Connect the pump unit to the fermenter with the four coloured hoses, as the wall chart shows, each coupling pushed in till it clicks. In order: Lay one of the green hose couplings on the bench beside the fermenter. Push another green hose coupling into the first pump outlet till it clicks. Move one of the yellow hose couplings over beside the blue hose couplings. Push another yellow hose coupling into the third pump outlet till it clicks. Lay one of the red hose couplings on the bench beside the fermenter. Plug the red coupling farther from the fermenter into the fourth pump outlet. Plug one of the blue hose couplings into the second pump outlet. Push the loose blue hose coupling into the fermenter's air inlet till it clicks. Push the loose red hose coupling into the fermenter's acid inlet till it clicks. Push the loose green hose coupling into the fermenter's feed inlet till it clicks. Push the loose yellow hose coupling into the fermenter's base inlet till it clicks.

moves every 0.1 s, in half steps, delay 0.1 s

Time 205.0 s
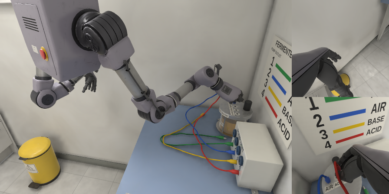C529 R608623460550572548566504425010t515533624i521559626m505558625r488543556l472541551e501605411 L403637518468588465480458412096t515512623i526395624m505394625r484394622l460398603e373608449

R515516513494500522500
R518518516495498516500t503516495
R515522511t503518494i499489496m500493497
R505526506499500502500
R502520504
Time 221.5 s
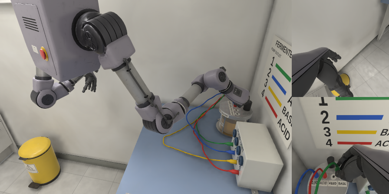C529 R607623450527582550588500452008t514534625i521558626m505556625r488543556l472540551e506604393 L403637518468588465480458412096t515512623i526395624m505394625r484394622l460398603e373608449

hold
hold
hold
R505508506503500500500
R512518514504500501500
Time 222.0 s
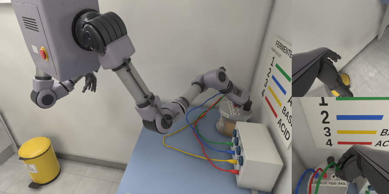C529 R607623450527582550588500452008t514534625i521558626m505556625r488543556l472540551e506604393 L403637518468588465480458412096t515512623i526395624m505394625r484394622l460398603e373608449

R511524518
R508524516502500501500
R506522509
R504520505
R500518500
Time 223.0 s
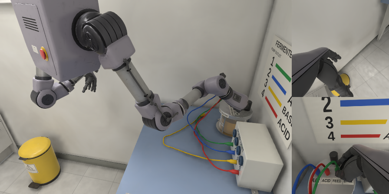C529 R609632454527581552588502452008t515534625i521558626m505556625r488543556l472540551e506604397 L403637518468588465480458412096t515512623i526395624m505394625r484394622l460398603e373608449

Rt503519494i499484494
Rt502521493i499483493
R497508500t502522492i499482493m500496499
hold
Rt503525490i498480492m500494498
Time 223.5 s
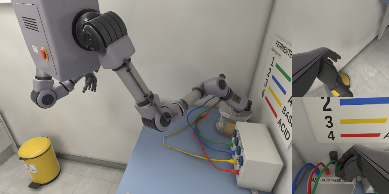C529 R609633454527581552588502452007t515535624i521559626m505555625r488543556l472540551e505605397 L404637518468588465480458412096t515512623i526395624m505394625r484394622l460398603e373608449

R498510499t504528488i498479491m500493496
R497516500t505528488m500492496
R494520501i498478490
R492520501
hold
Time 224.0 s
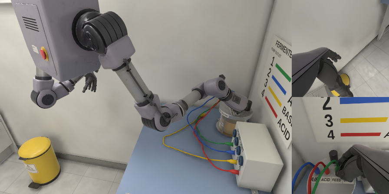C529 R609634454527581552588501452006t514535624i521559626m505556625r488543556l472540551e505605397 L404637518468588465480458412096t515512623i526395624m505394625r484394622l460398603e373608449

R494518501
hold
hold
R497508500t505529488i498477490
R500500500t504523491i499482493m500493497
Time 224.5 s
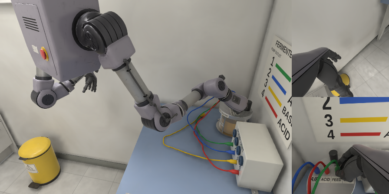C529 R609634454528581552588501452006t514535624i521559626m505556625r488543556l472540551e505605397 L404637518468588465480458412096t515512623i526395624m505394625r484394622l460398603e373608449

R502498501498500503500t501508498i499494498m500498499
R502498501495500504500t500499500i500501500m500500499
R500498503492500504500m500501500
R500496503489500505500t501499500
R502490507485500507500i500500499m500502500
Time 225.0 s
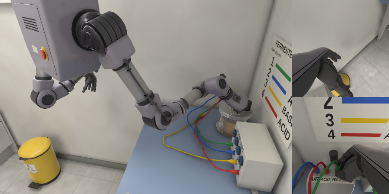C529 R609633454525584549588502452010t514533624i522561627m505556625r488543556l472540551e506604399 L403637518468588465480458412096t515512623i526395624m505394625r484394622l460398603e373608449

R503482512481500509500t501497499i500502499m500504500
R504478515479500509500t501494499i501507499m500508500r500499503l500499502
R503478512480500507500t501503500i500496499m500500499r501497511l501498508
R501486508485500507500t500504501m500499500
R500496503492500504500i499494500m500499500
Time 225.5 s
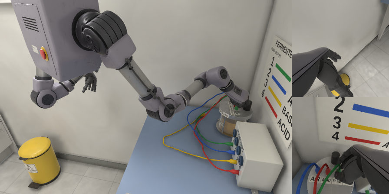C529 R610629456519592534588500452018t515530624i522564626m505562625r488541559l473539554e510601408 L403637518468588465480458412096t515512623i526395624m505394625r484394622l460398603e373608449

R502500501496500502500t500505500i500495500m500502500r500500502
R500500500496500502500t500506500i500496500m500502500
R500500500496500502500t500506500i500495500
R502500501496500502500t500505500i500495500
Rt501506498i500497499m500497499
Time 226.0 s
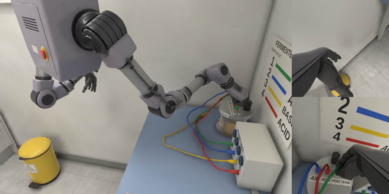C529 R610629456516594529588500452004t515539625i521555625m505562625r489540566l473538559e511600411 L403637518468588465480458412096t515512623i526395624m505394625r484394622l460398603e373608449

R500500500497500500500t502517493i499493497m500492497r500500497l500500498
R498504496t503526487i499488494m500487494
R496508495499500502500t503525488i499488495m500488495r500500497l500500497
R495516494t502516493i499493497m500491497r500500497
R491524496t502517493i499493497r500500497l500500498
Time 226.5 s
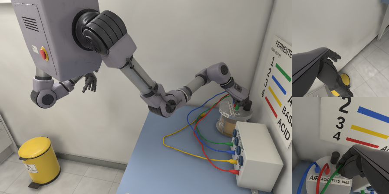C529 R610629456516595527588499452000t515544623i521550624m505559624r489540563l473538557e512599412 L403637518468588465480458412096t515512623i526395624m505394625r484394622l460398603e373608449

R488532496t503520491i499491496m500489496r500500497l500500498
R485542497t503523489i499489495m500488495r500500497l500500498
R481548496t504526487i499487494m500487494l500501498
R478550496t504528486m500484494r500501497l500501498
R479546495l500501498
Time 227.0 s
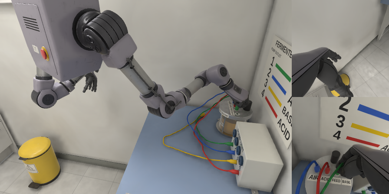C529 R610631456517595528588498452000t515544623i521551625m505562625r489540559l473538554e510600411 L404637518468588465480458412096t515512623i526395624m505394625r484394622l460398603e373608449

R478546496l500501498
Rm500483492r500501499
hold
hold
R480546497i499485493r500501499l500501499
R482546501
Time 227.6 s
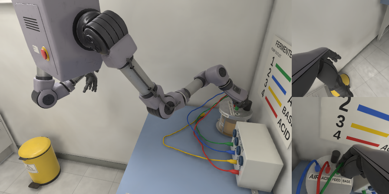C529 R609631456518594528588497452000t515545623i521552625m505563625r488542556l472540551e509601411 L404637518469588465479458412096t515512623i526395624m505394625r484394622l460398603e373608449

hold
R483544503
R484544505
R484544505
hold
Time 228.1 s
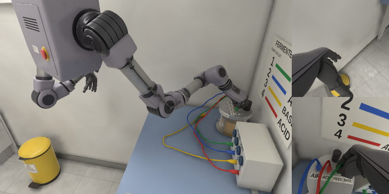C529 R609632457518595527588497452000t514545623i521552625m505564625r488543556l472540550e509601412 L404637518468588465479458412096t515512623i526395624m505394625r484394622l460398603e373608449

R484536501
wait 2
R490522500
R496508499
R498500499
R501494498
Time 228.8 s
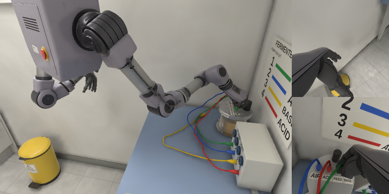C529 R609632457516595526588498452000t514545623i521552625m505564626r488543556l472540550e510600413 L404637518468588465480458412096t515512623i526395624m505394625r484394622l460398603e373608449

R503488500
R503484500
R503484500
hold
Rt505523489i499488495m500485493
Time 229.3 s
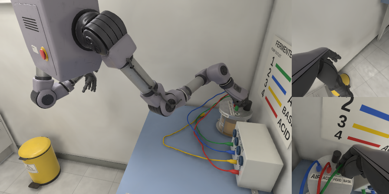C529 R609630457515595527588500452000t513545623i521550624m505562626r488543556l472540550e512599413 L403637518468588465480458412096t515512623i526395624m505394625r484394622l460398603e373608449

Rt506525487i499488494m500484492
Ri499487494
Rt505516492i500494497m500489495r500499502l500499502
R503492500t503497499i501507500m500498498r500499505l501497505
R501490498t502484501i501516501m500505499r500499507l500499506
R500488497t502482502i501515501m500506500r500500507l500498507
R492490487t501483502r500499505
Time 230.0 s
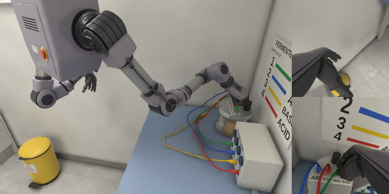C529 R610628457515595527588500452010t515537623i522560625m505563624r488541561l473538556e512599413 L403637518468588465480458412096t515512623i526395624m505394625r484394622l460398603e373608449

R483486475499496502500t500493501r500499504
R468476462494482505500t500499500l500500501
R453470459487464511500
R438480480485452514500
R427490509484444515500
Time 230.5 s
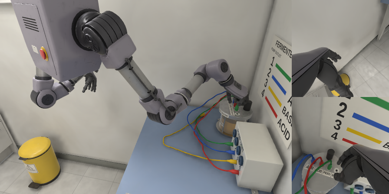C529 R601623449506597523595502468025t515526625i522567625m505567625r489540566l473537560e510602403 L403637518468588465480458412096t515512623i526395624m505394625r484394622l460398603e373608449

R424494529483438513500
R426490537486436509500
R427488543488436506500
R429486547489436505500
R426484550492434501500
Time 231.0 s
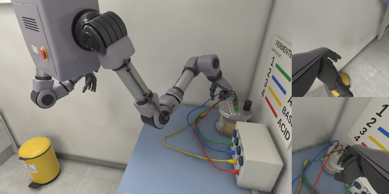C529 R580620457489599507597509524025t515527625i522567625m505567625r489540566l473537560e504605401 L403637518468588465480458412096t515512623i526395624m505394625r484394622l460398603e373608449

R428482551494434498500
R430486553495436496500
R434492561498438493500
R454506570500438490500
R474520580502436487500
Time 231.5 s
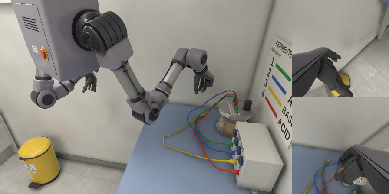C529 R562617471493600496567507574025t515527625i522567625m505567625r489540566l473537560e495607412 L403637518468588465480458412096t515512623i526395624m505394625r484394622l460398603e373608449

R500534582505438484500
R518542577507440480500
R526550576509440474500
R529554573511442471500
R528566557512446469500
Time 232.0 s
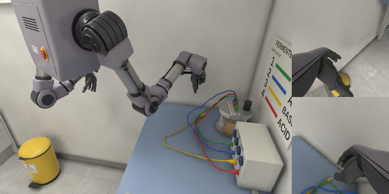C529 R565627493513599502516496599025t515527625i522567625m505567625r489540566l473537560e495604422 L403637518468588465480458412096t515512623i526395624m505394625r484394622l460398603e373608449

R529578541515448466500
R527590517517450463500
R524600500519454460500
R514598491517462463500
R506586492515470469500
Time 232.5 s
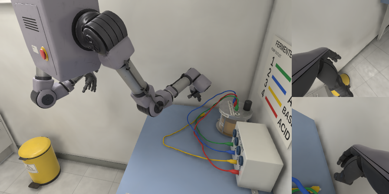C529 R572650501538588528466485593025t515527625i522567625m505567625r489540566l473537560e500603419 L403637518468588465480458412096t515512623i526395624m505394625r484394622l460398603e373608449

R504562495510480480500
R504538495504492488500
R502518497501498496500
hold
hold
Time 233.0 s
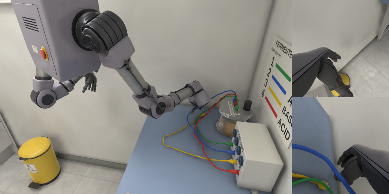C529 R573661501545581538453485587025t515527625i522567625m505567625r489540566l473537560e502603416 L403637518468588465480458412096t515512623i526395624m505394625r484394622l460398603e373608449

R500500500
hold
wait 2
R498512499505498494500
R497522500511496488500
R497528498511498488500
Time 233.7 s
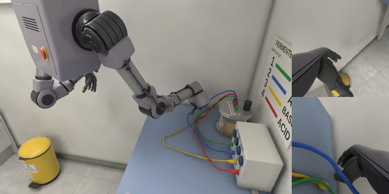C529 R573663501547578540452485586025t515527625i522567625m505567625r489540566l473537560e502603416 L403637518468588465480458412096t515512623i526395624m505394625r484394622l460398603e373608449

R501524496508500489500
R513516482506500492500
R524508468504500495500
R524504468
R515504479
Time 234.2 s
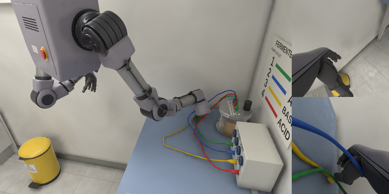C529 R576667496553572545450483585024t515527624i522567625m505567625r489540566l473537560e504604412 L403637518468588465480458412096t515512623i526395624m505394625r484394622l460398603e373608449

R509510487
R508514489500500500500
R505518489t502497501
R503520490500500500500t503495501
R500518493503500500500t504495501
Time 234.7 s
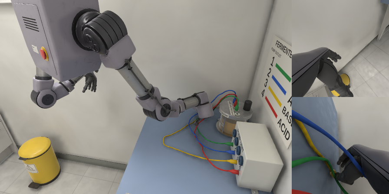C529 R579669493554571545450483585023t512529624i522567625m505567625r489540566l473537560e506603410 L404637518468588465480458412096t515512623i526395624m505394625r484394622l460398603e373608449

R498514496504500498500t504499501i500498500m500498500
R498508499502500497500t502501500i500495500m500495500
R500502500502500497500m500495500
R498502499i500495500m500495500
R498502499502500497500i500495500m500495500
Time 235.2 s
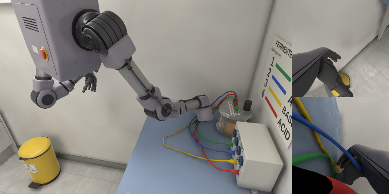C529 R579671492556569547450483585021t514526624i522562625m505563626r489540566l473537560e507602410 L403637518468588465480458412096t515512623i526395624m505394625r484394622l460398603e373608449

R498502499502498497500i500495500m500495500
R497502500504498498500i499494500m500494500
R500500500504500498500i499494500m500494500
R498500499502500497500i499494500m500494500
R498502499502500497500i499494499m500494499
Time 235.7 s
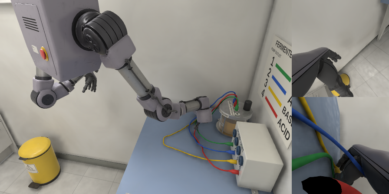C529 R579671492557566549449482584013t514526624i521555626m505554626r489540566l473537560e507602409 L403637518468588465480458412096t515512623i526395624m505394625r484394622l460398603e373608449

R500500500502500497500i500499499m500494499
R500496500t501504500i500497499m500499500
R496492502501500498500t501513498i499494498m500496498r500500499l500500499
R482488511t502521495i499489497m500493496r500500497l500500497
R466484522t502519495
